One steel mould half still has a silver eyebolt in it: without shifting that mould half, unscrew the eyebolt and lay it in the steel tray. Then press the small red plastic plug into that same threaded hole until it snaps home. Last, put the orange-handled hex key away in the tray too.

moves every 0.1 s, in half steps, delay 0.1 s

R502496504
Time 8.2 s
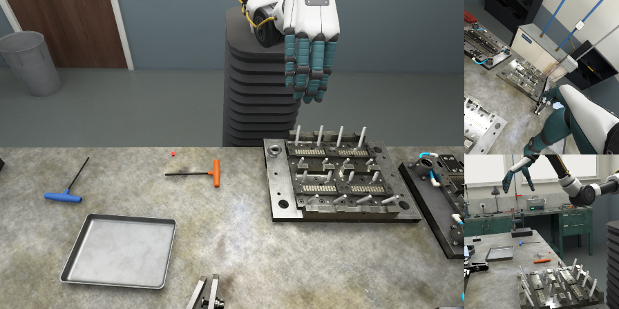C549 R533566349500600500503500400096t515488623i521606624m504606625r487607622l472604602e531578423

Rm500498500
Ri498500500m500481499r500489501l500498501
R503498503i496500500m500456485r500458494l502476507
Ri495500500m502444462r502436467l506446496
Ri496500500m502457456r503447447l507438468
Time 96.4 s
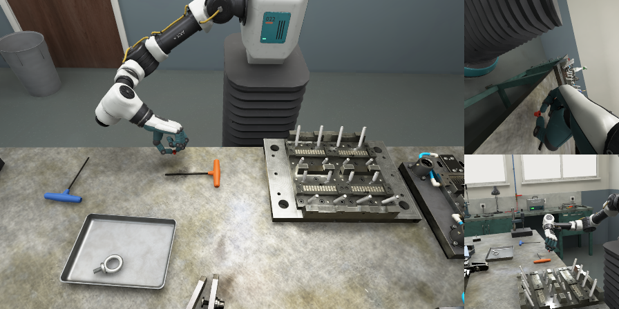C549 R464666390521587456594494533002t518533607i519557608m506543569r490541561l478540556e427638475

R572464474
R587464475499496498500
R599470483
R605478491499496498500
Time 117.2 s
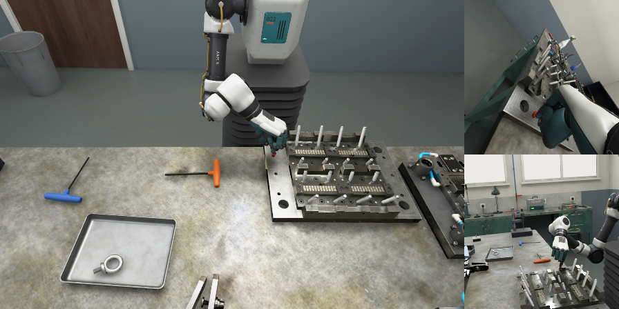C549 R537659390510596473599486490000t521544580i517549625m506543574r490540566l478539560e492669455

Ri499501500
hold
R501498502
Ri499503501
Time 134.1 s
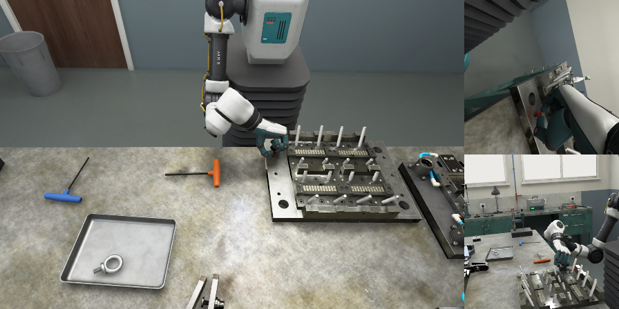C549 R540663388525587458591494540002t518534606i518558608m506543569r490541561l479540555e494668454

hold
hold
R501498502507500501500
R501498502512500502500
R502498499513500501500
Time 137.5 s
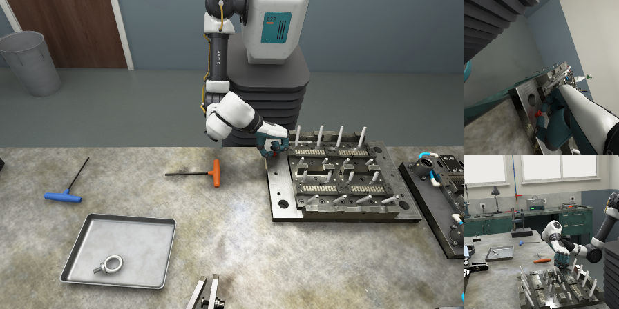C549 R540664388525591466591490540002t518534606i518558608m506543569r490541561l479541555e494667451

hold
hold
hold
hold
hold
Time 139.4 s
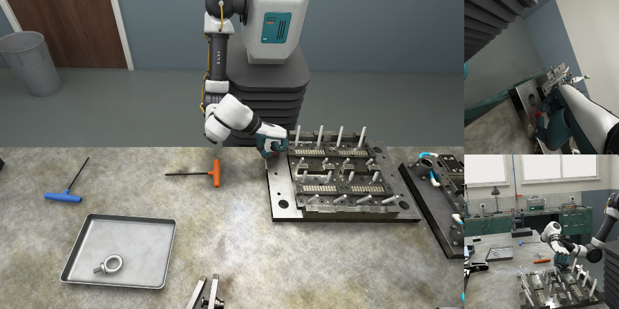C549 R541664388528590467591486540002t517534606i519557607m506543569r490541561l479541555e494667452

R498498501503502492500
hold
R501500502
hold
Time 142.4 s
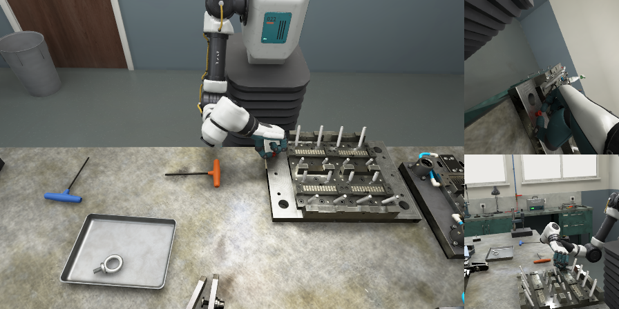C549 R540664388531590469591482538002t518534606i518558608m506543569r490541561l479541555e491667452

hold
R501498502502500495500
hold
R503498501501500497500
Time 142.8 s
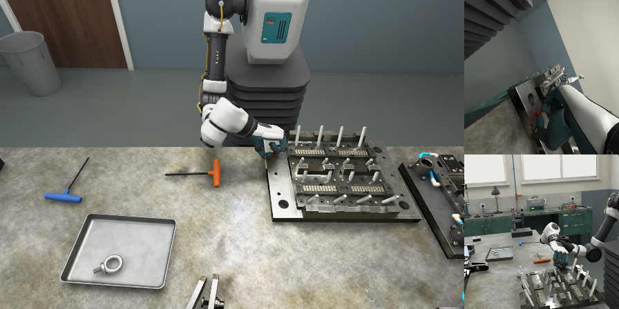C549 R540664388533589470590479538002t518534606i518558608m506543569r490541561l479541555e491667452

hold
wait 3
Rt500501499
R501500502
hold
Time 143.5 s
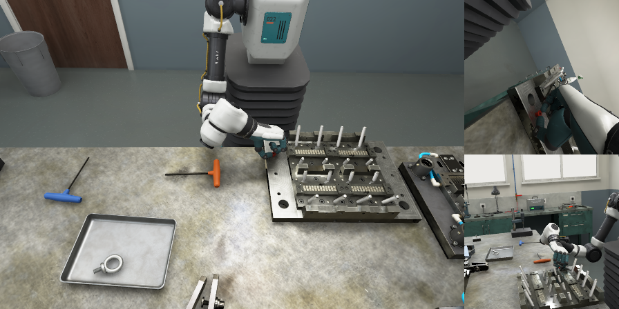C549 R540664388534589470590479538002t518534606i518558607m506543569r490541561l479541555e491667452

hold
hold
hold
R501500502
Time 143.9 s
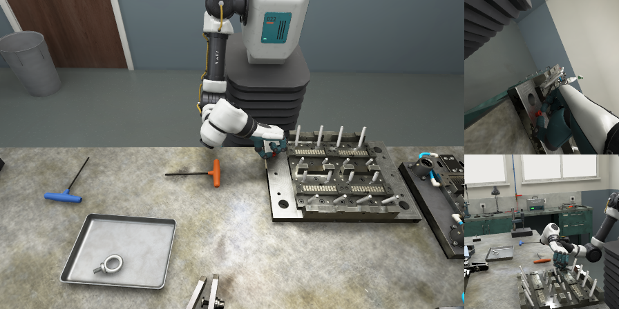C549 R540664388534589470590478538002t518534606i518558607m506543569r490541561l479541555e491667452

hold
hold
Ri500499499
Ri500499500
Rt500498500i500502500
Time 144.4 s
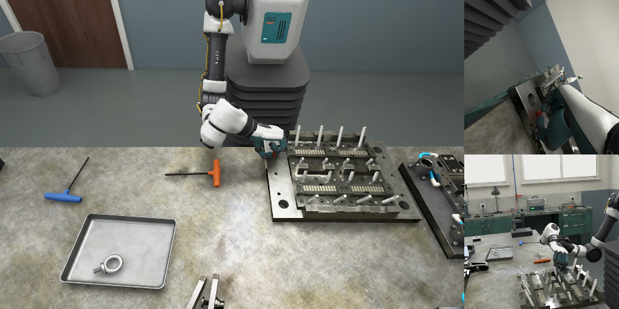C549 R540664388534589470590478538002t518534606i518558607m506543569r490541561l479541555e491667452

Rt500495500i500504500
hold
Rt500498500
R503496503i499502500m500500502r500500502l500500501
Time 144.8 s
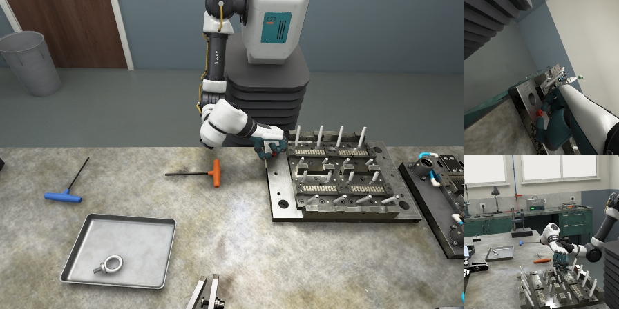C549 R540664388534589470590479538007t518530605i518562607m506543569r490541561l479541555e490667452

Rt500500501m500500504r500499503l500500502
Rm500500504
Rr500500502l500500502
R503488501m500500502r500500502
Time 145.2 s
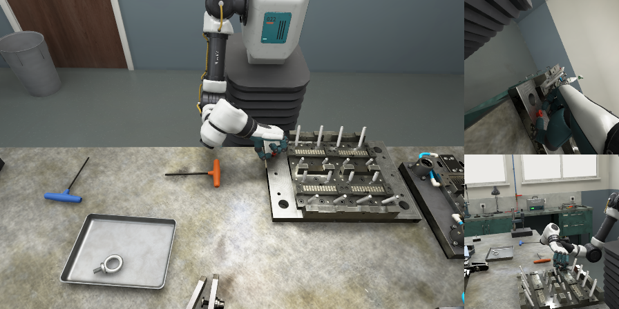C549 R540664388534589470590479538009t518530606i518564607m506543572r490540564l479540557e491667452

R501478502l500499501
R501470502l500499501
R501470502502502499500
R501474502506506498500
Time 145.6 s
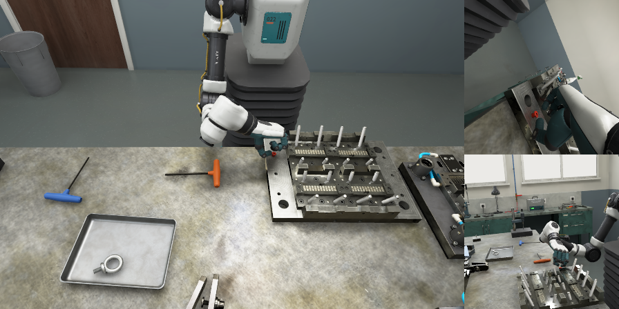C549 R540661388534589470590479538009t518530606i518564607m506543574r490540566l478540559e491666451

R499480503512514497500l500500501
R497486503516520498500
R497488503521526498500
R497490503524530496500
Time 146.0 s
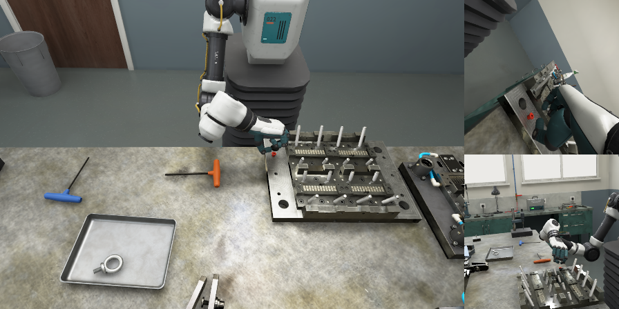C549 R539658388533591474593474527009t518530606i518564607m506543574r490540566l478539560e490666450

R496490502527532497500
R494490502524530496500
R494488502525530498500
R495490504524530496500
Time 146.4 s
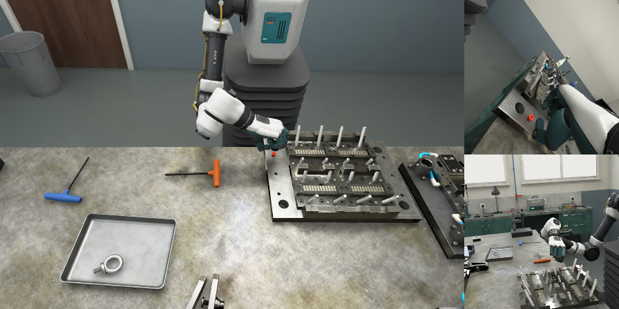C549 R538656389530594483595470504009t518530606i518564607m506543574r490540566l478539560e488666451

R497490503524530496500
R497492503520524496500
R496492502514518498500
R499496503509510501500
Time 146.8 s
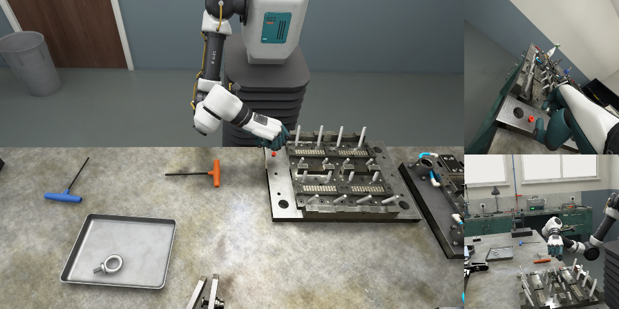C549 R537655389531595492593468483009t518530606i518564607m506543574r490540566l478539560e485666452

hold
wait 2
R501496502i500501501
Rt512507502i499506504m500500506r500500502
Rt533521500i497530511m498511532r500498515l501499506
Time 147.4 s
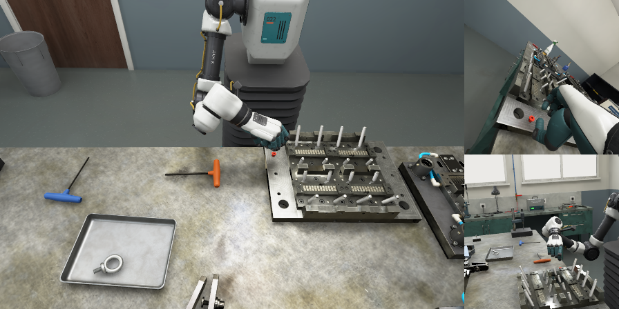C549 R537655390530595493593469479009t518530606i518564608m506543574r490540566l478539560e485666452

Rt545539490i504563500m496553551r496523547l497506527
Rt537552476i507565489m498597531r493574548l487541544
Rt511555467i508544484m500599497r491605515l477574525
Rt492540473i507518488r496584487l482573502
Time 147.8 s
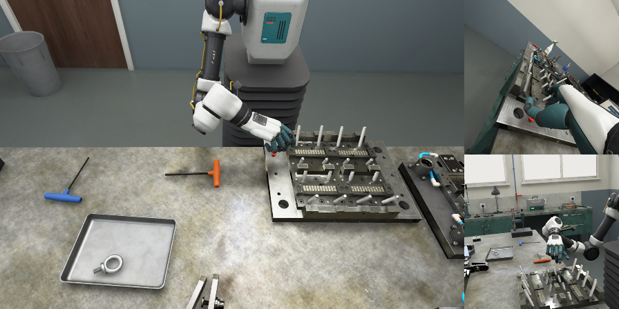C549 R537655390530595493593469479026t564563601i519621613m502589626r487559612l477545588e485666452

Rt487522484i504506495m501514491r500531486l496548484
Rt492505498i500495506m500494505r501503497l501514491
Rt497486509i492464523m499456520r501479512l502498502
Rt490470514i491430527m500414501r504431510l507460515
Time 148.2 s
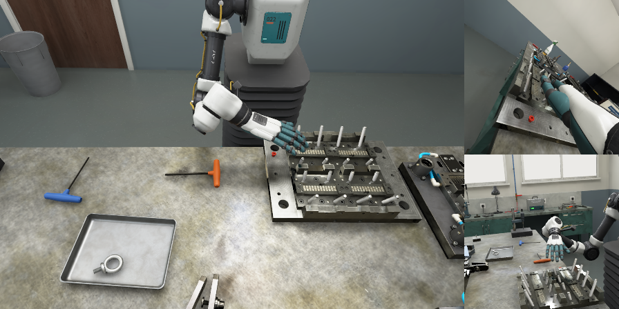C549 R537655390530595493593469479024t557603574i525638602m504645609r483637605l459619590e485666452

Rt479457510i494420515m502408465r506406477l515427496
Rt470455498i499445502m503439454r506425452l516428468
Rt476469494i501474497r503467456l507457460
Rt484482494r501495480l505489470
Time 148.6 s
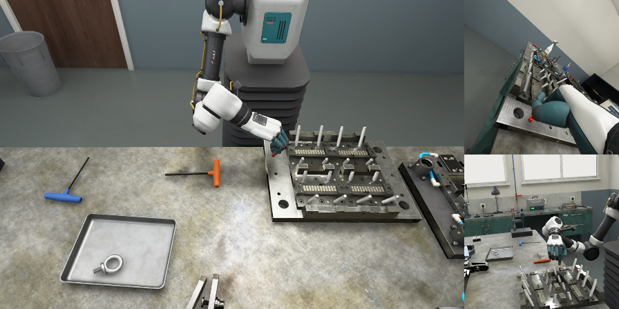C549 R537655390530595493593469479000t538563587i516558627m505547589r489545591l473549591e485666452

Rt495495498i500497499m500499494r501499493
R503498501t497497499i500498500m500500495r500500495l501501495
R503504501i500496499m500500496
R504512500i500496499r500501498
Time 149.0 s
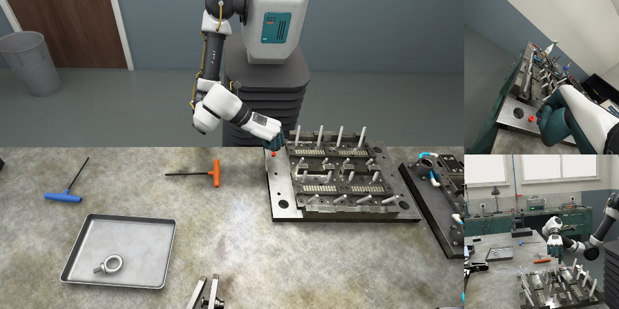C549 R537655390530595493593469479000t523546581i517550625m506544576r490539568l477538561e485666452

R505518502i500497499
R507516501
hold
R503502501
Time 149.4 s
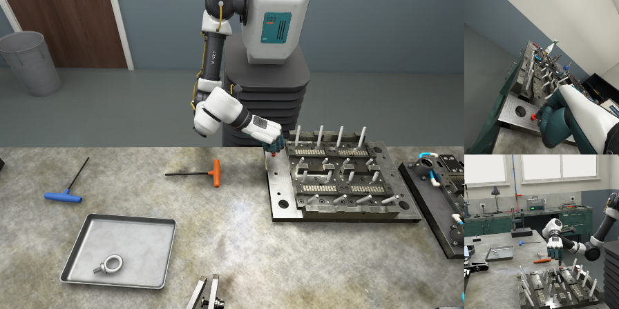C549 R537658390530595493593469479000t521544581i517547624m506544575r490540566l478539560e485667453

hold
hold
R506498504
R510500504
R510500502
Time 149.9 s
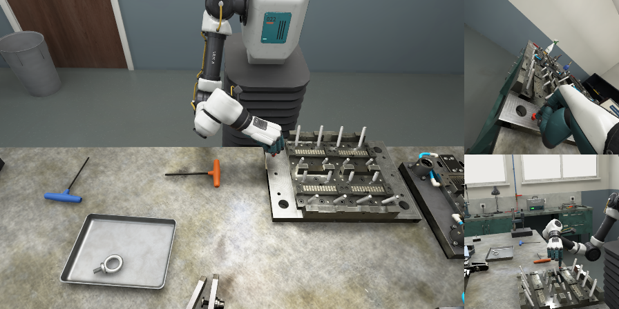C549 R537659389530595493593469479000t521544580i517546624m506544575r490540566l478539560e486667454

R507498501
hold
hold
hold
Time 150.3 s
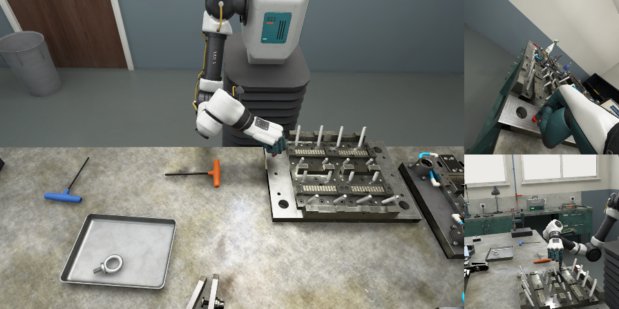C549 R539659390530595493593469479000t521544580i517546624m506544575r490540566l478539560e487667454

R503498501
R503500501
R503502501
hold
R501500502
hold
R501500502i500502501
hold
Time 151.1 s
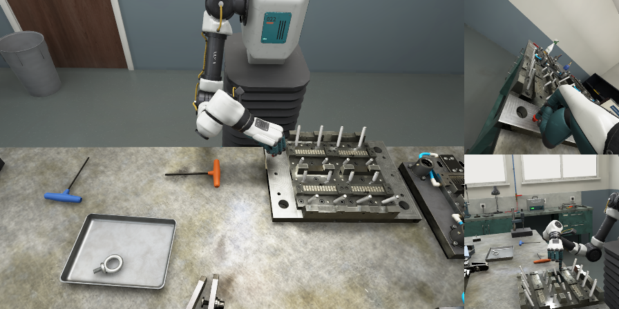C549 R539660389530595493593469479000t521544580i517546624m506544575r490540566l478539560e487667454

Ri500503501
hold
hold
R501498502
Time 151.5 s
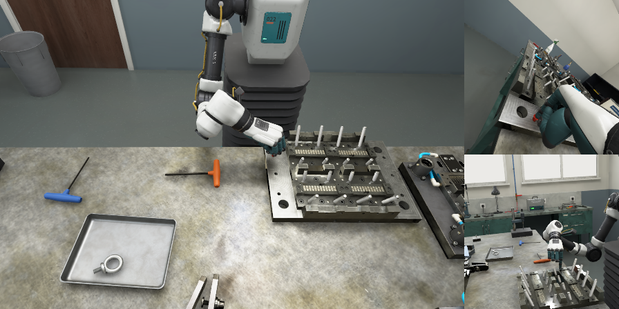C549 R538660389530595493593469479000t521544581i518548625m506544575r490540566l478539560e487667454

Ri499500500
Ri499499500
R501498502
hold
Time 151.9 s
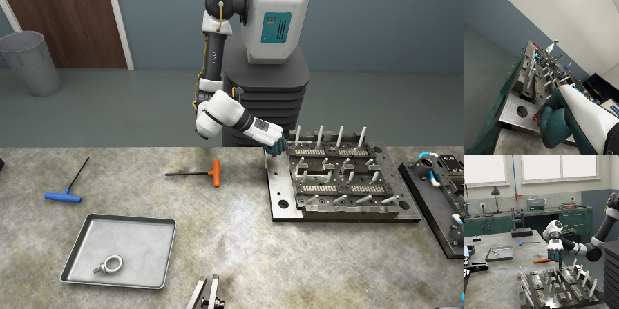C549 R538660389530595493593469479000t521544581i517549625m506544575r490540566l478539560e487667454

R498498501
hold
Ri500498499
hold
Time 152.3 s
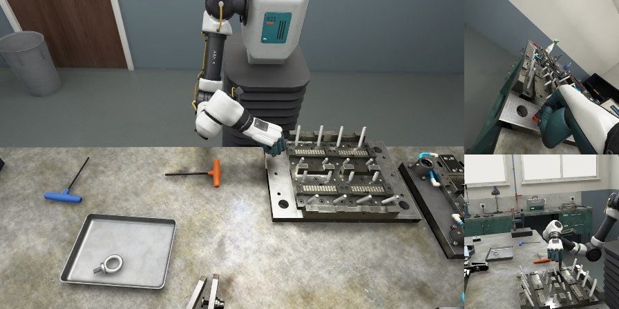C549 R538660389530595493593469479000t521544581i517549625m506544575r490540566l478539560e486667454

hold
Ri499501500
R503496501
R503494503
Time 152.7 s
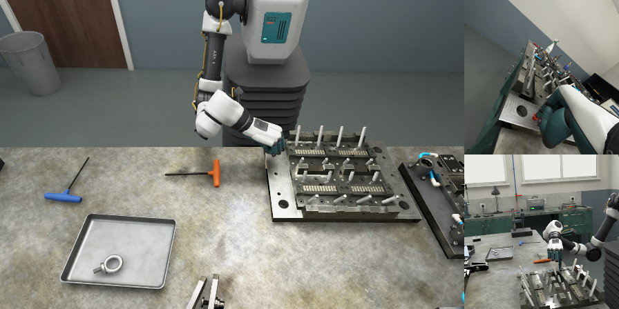C549 R538660389530595493593469479000t521544581i517550625m506544575r490540566l478539560e486667454

Ri500496499
R503494503i500497499
R503494501i500498500
hold
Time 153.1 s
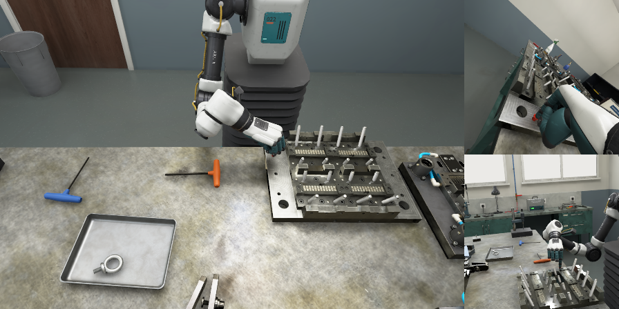C549 R538659389530595493593469479000t521544581i517547624m506544575r490540566l478539560e486667454

hold
hold
hold
R501498502
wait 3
R499498503
hold
R499498503
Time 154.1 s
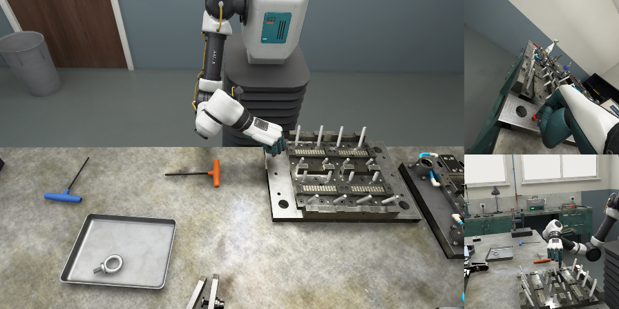C549 R538659389530595493593469479000t521544581i517548625m506544575r490540566l478539560e486667454

hold
R502500504
hold
R501502502i500499500
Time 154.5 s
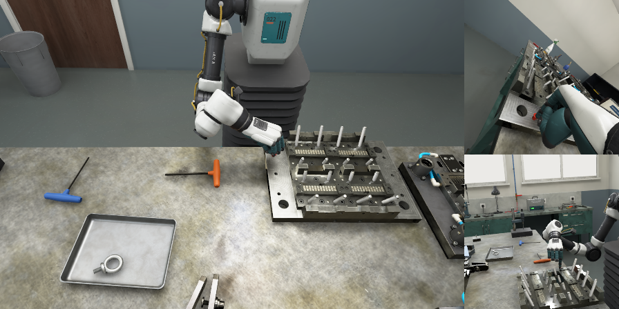C549 R538660390530595493593469479000t521544581i517548625m506544575r490540566l478539560e486667454

hold
hold
hold
hold
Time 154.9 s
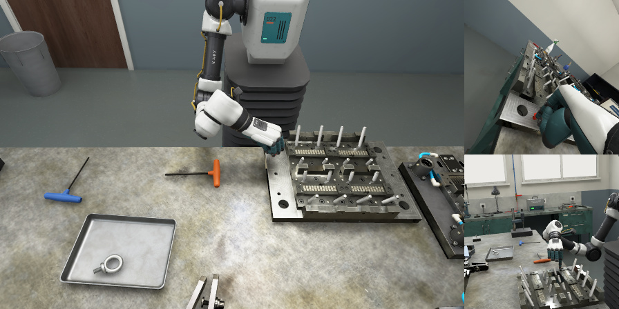C549 R538660389530595493593469479000t521544581i517547624m506544575r490540566l478539560e486667454

hold
R502502504
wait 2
Ri500501500
R503504501
hold
R501502502i500502501
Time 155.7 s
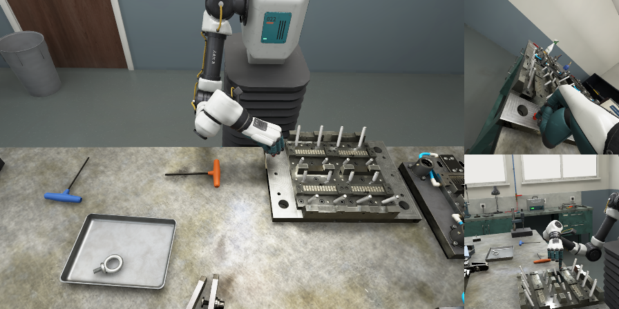C549 R538660390530595493593469479000t521544580i517547624m506544575r490540566l478539560e486667454

hold
hold
R501504502
R501506502
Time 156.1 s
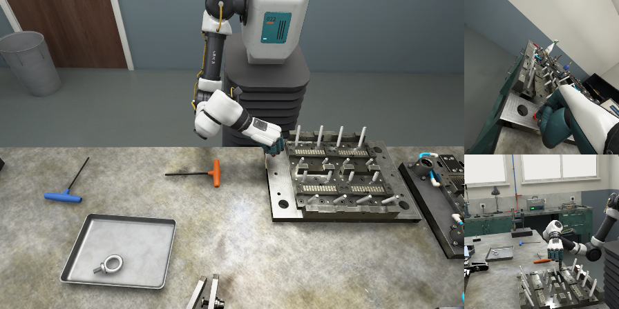C549 R537660390530595493593469479000t521544581i517548625m506544575r490540566l478539560e486667454

R499506503
R499506503i499500500
hold
R501506502i500498499
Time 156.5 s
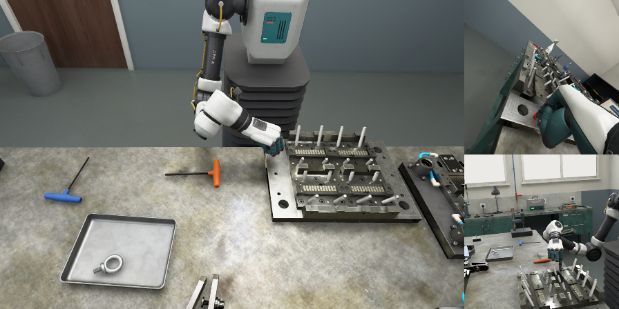C549 R537660390530595493593469479000t521544581i517550625m506544575r490540566l478539560e485668455

hold
hold
Ri501494498
hold
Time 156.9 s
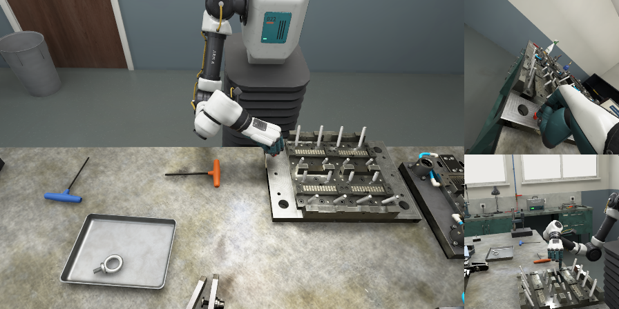C549 R537660390530595493593469479000t521544581i517551625m506544575r490540566l478539560e485668455

hold
Ri501493498
R498508501i500496499
R496508502
R496510502i500495498
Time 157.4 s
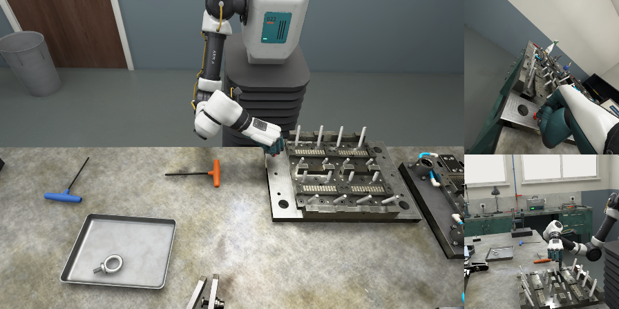C549 R537660390531595493593469479000t521544581i517549625m506544575r490540566l478539560e485668455

Ri501495498
hold
Ri500497499
hold
